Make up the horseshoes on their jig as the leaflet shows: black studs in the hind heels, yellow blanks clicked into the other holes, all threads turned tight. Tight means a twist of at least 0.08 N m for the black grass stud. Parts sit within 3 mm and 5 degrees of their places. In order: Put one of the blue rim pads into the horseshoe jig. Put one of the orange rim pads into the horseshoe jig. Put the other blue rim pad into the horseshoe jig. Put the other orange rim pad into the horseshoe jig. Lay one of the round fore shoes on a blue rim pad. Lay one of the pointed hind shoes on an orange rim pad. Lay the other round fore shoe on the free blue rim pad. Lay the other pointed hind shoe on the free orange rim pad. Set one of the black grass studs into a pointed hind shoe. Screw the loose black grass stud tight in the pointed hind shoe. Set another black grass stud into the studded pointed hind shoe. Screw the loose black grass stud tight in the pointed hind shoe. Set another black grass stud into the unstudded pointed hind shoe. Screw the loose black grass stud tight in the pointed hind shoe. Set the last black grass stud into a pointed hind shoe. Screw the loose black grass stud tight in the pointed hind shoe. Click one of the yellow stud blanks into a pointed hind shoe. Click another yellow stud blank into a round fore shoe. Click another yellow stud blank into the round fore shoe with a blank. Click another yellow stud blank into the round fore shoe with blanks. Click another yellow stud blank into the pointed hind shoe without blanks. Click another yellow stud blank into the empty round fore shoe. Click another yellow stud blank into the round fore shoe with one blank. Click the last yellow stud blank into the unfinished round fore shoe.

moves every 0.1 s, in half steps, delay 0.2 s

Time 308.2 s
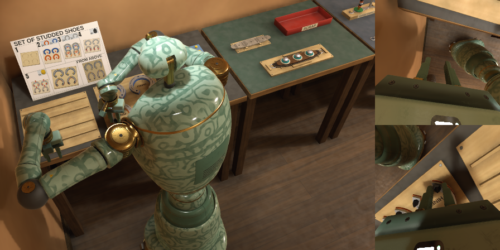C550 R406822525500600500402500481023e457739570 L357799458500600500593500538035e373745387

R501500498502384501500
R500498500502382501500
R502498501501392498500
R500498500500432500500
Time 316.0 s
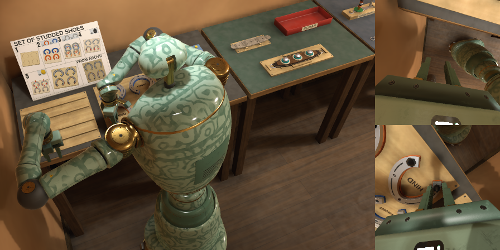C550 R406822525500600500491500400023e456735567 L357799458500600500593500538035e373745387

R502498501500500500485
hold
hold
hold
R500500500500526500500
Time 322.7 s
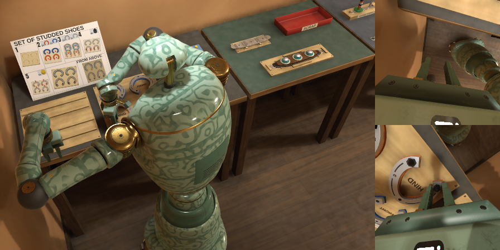C550 R406822525501600500491500400023e456735567 L357799458500600500593500538035e373746387

R500500500500500500485
hold
hold
hold
R501500498500526500494
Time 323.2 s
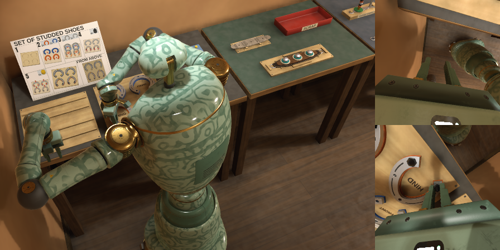C550 R406822525500600500491500400014e456735567 L357799458500600500593500538035e373746387

R501500498500570500500
R501500498500600500500e504516508
R503500500500610500500
R500500500497612500500
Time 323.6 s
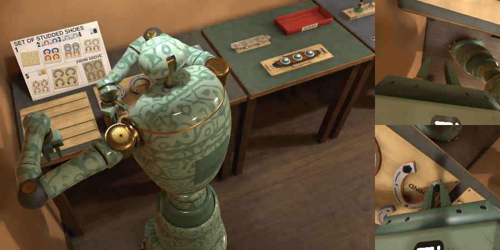C550 R406822525500600500449501414013e456737568 L357799458500600500593500538035e373746387

R501500498497612500500
R501500498500612500500
R501500498500610500500
R500500500499610502500
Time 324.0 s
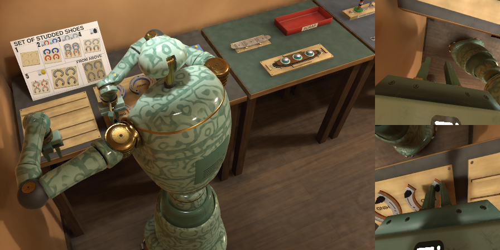C550 R406822525501600500400501491013e456740569 L357799458500600500593500538035e373746387

R500500500497612500500
R500500500498612499500
R501500498500610500500
R501500498500612500500e507526508
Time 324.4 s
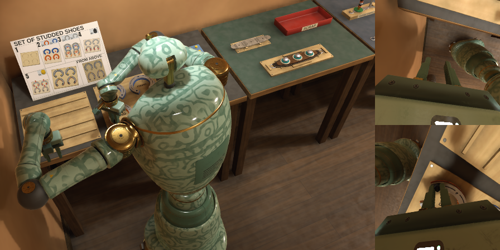C550 R406822525500600499419501559013e457743571 L357799458500600500593500538035e373746387

R501500498500612500500
R500500500500612500500
R500500500499612502500
R500500500499612502500
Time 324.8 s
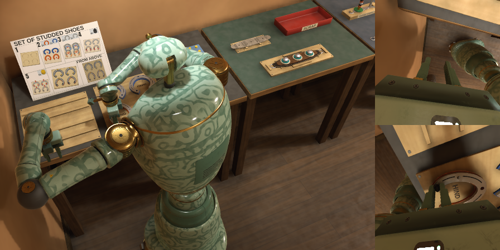C550 R406822525500600500490500599013e458748572 L357799458500600500593500538035e373745387

R502500501498612499500
R503500500498610499500
R500500500500610500500
R500500500500600500500
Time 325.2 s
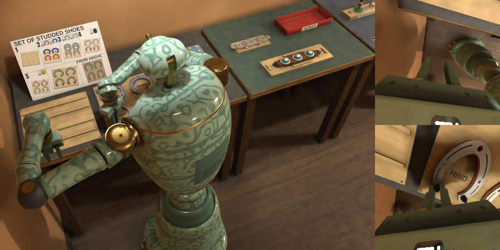C550 R406822525500600500574500567013e459753573 L357799458500600500593500538035e373745387

R500500500499580502500
R502500501499560502500
R502500501498546499500
R503500500498532499500
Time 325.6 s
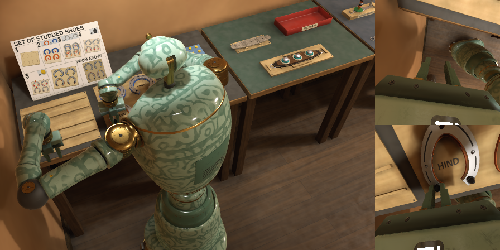C550 R406822525499600500597501523014e460757573 L357799458500600500593500538035e373745387

hold
hold
hold
R503500500500502500511
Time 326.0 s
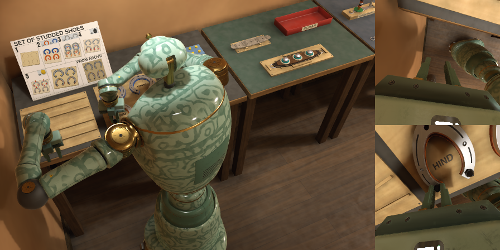C550 R406822525499600500599501510015e460758573 L357799458500600500593500538035e373745387

hold
hold
hold
R500494500
R500484500
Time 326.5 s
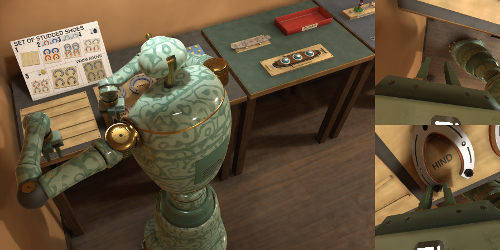C550 R407822525500600500600501510026e461758573 L357799458500600500593500538035e373745387

R503470502
R507458508
R519462522500502500500
R536478545
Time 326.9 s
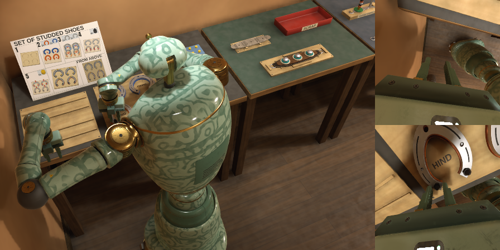C550 R407818526499600500600501510026e461755574 L357799458500600500593500538035e373745387

R555492569500504500500
R569498587501504498500
R576500595501504498500
R579500597500504500500
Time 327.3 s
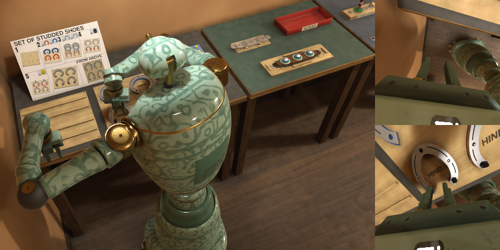C550 R416814537499600500600501507026e473752586 L357799458500600500593500538035e373745387

R579500597500504500500
R580500600501504498500
R580500600500506497500
R579500597500506497500
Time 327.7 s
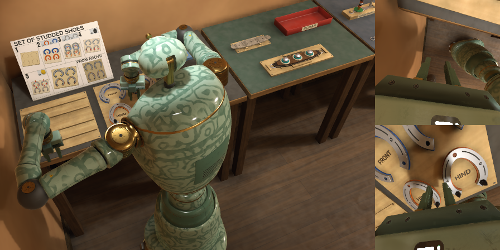C550 R432814558499600500600501504026e497751597 L357799458500600500593500538035e373745387

R579500597501504498500
R579500597501504498500
R579500597501504498500
R578500599500506500500
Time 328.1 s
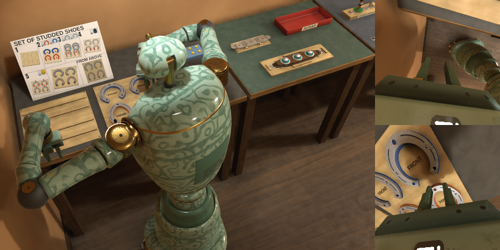C550 R451814582500600500600500500026e520749601 L357799458500600500593500538035e373745387

R578500599
R579500597501504498500
R578500596501506498500
R578500596501506498500
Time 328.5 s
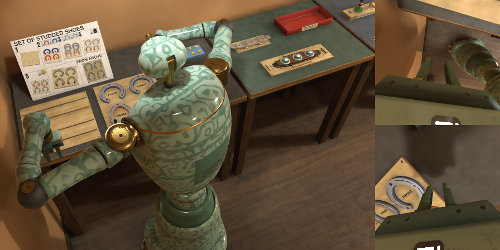C550 R466814601499600499600501497026e539747598 L357799458500600500593500538035e373745387

R578500596503504500500
R579498597503504500500
R578498599501506498500
R577500598
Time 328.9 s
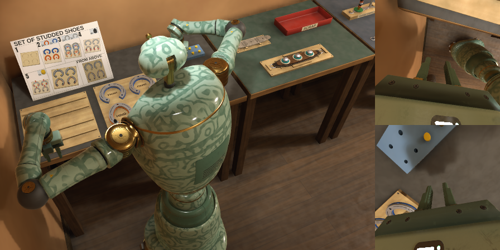C550 R484814625500600500600500493026e549747595 L357799458500600500593500538035e373745387

R576500595500504500500
R573500593503506500500
R564510581
R549524562501502498500
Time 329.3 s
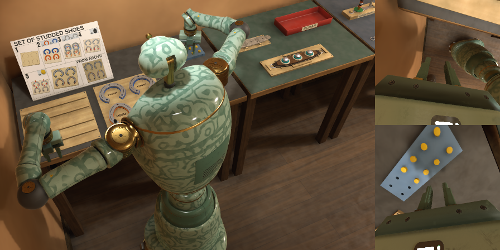C550 R499814644499600499599500490026e550747595 L357799458500600500593500538035e373745387

R528528539
R511524518
R501516506
R497510500
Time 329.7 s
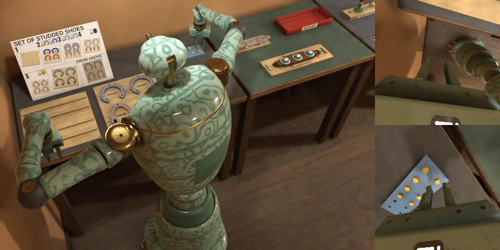C550 R508819656500600499599500488026e546750596 L357799458500600500593500538035e373745387

hold
R500502500500502500500
hold
hold
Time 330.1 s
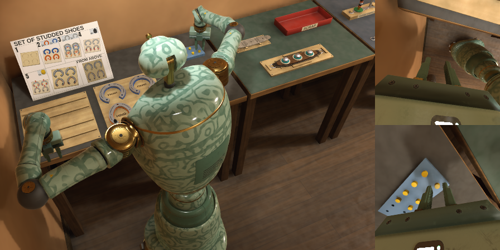C550 R508821656500600500599500488026e545750596 L357799458500600500593500538035e373745387

hold
hold
R498508496502500501500
R498516493
R499520494
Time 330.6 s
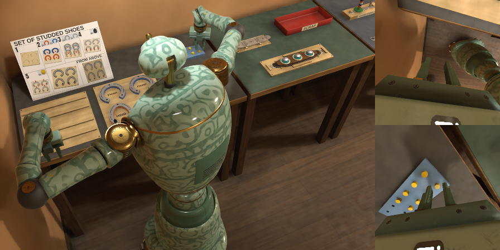C550 R508822656500600500599500487026e546750596 L357799458500600500593500538035e373745387

R501518498
R500510500
hold
hold
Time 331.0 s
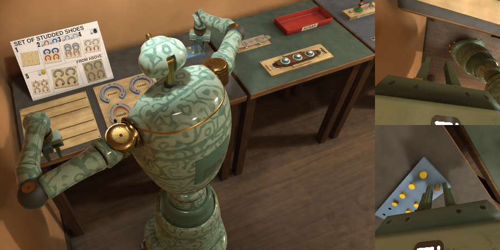C550 R508825655500600500599500487026e545752596 L357799458500600500593500538035e373745387

hold
R500500500500500500474
hold
hold
hold
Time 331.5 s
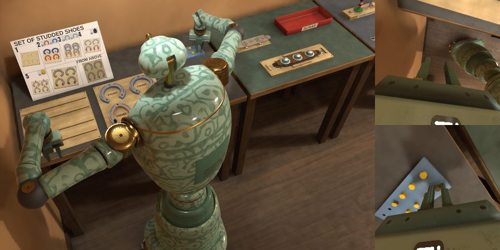C550 R507825655500600500599500487013e545752596 L357799458500600500593500538035e373745387

R501494498
R501484498
R494466491
R482446477
R465446454
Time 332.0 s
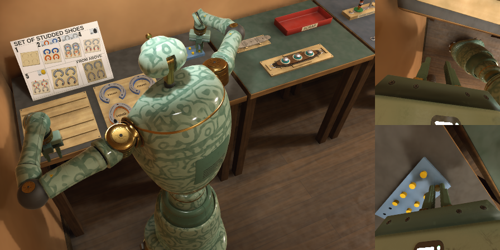C550 R507822654500600500599500487013e547750596 L357799458500600500593500538035e373745387

R444464428e522480491
R429482409
R422494401
R419498399
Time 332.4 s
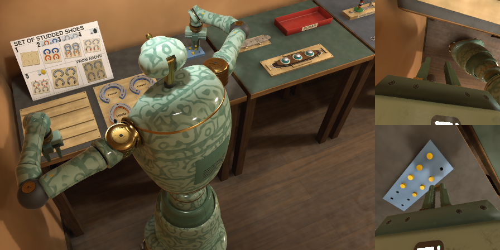C550 R498814643500600501599500487013e551747594 L357799458500600500593500538035e373746387

R418500396
R418500396
R418502396
R417502395
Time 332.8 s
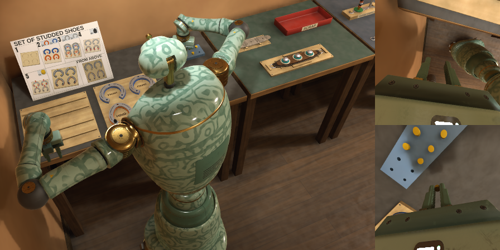C550 R479813618500600501599500487013e547747596 L357799458500600500593500538035e373746387

R417500395e433502519
R418500396e426500519
R418500396
R418502396
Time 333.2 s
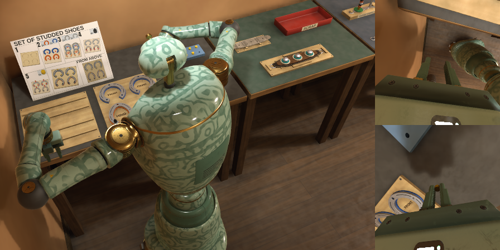C550 R464813599500600501599500487013e533748600 L357799458500600500593500538035e373745387

R419500399
R432504411
R446510429
R465516454
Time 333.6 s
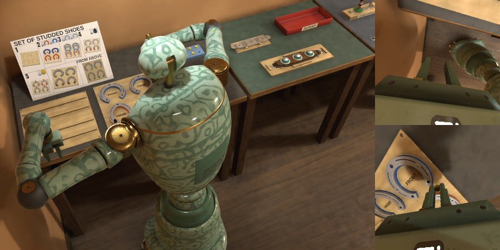C550 R446814575500600501599500487013e512751600 L357799458500600500593500538035e373746387

R484518478
R496516495
R500512500
R500506500500498500500
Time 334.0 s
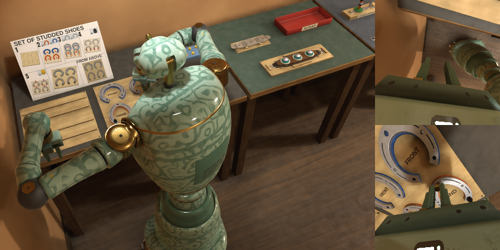C550 R441817568500600500599500487013e505754599 L357799458500600500593500538035e373746387

R500504500
hold
hold
R501500498
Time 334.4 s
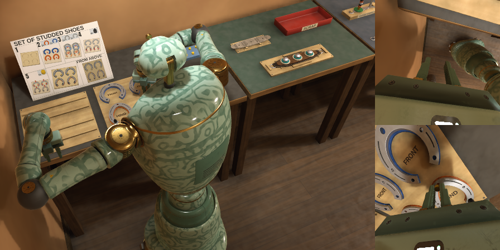C550 R441819568500600500599500488013e505754599 L357799458500600500593500538035e373746387

hold
R500500500
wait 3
R503502500
R504508498
R503510500
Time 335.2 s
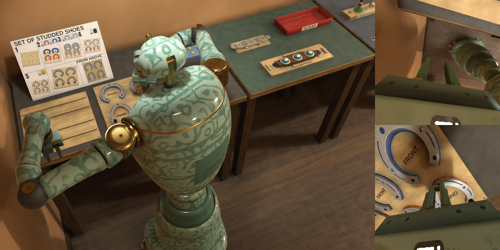C550 R441819568500600500599500488013e505754599 L357799458500600500593500538035e373746387

R501512498
R501512498
R500512500
hold
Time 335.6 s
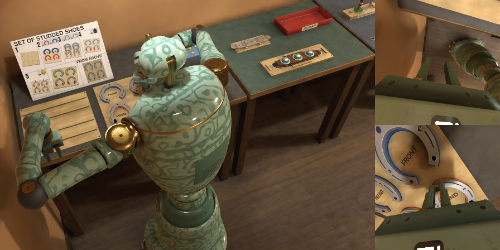C550 R441822568500600500599500488013e505756599 L357799458500600500593500538035e373746387

hold
hold
R502510501
R502516501
R502522501
